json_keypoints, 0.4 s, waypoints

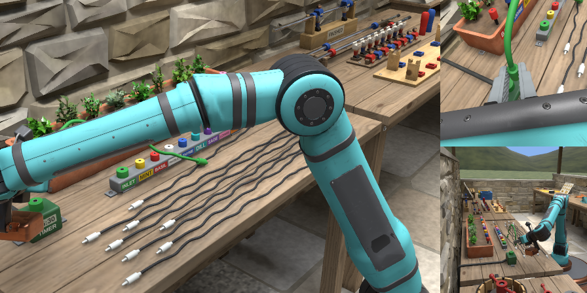R 634 519 950, 54 -68 -50, -78 -62 0, 16. Camera -297 969 1527, 61 -65 -46, -72 -69 1
{"arm": {"points": [569.9, 600.3, 1010.0, 648.5, 530.0, 950.0, 620.4, 507.7, 950.0]}}

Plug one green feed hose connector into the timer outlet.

{"arm": {"points": [591.0, 600.1, 990.3, 664.3, 525.4, 930.8, 648.5, 512.6, 930.8]}}
